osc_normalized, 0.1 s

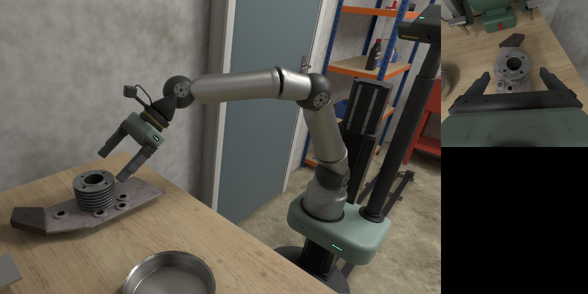R 720 -271 115, 74 -14 -65, -19 -98 0, 110. Base. Camera 998 276 471, -68 -57 -46, -67 74 8

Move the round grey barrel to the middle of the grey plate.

[-0.058, 0.005, 0.076, 0.000, 0.000, 0.000, -1.00, 0.000, 0.000, 0.000]
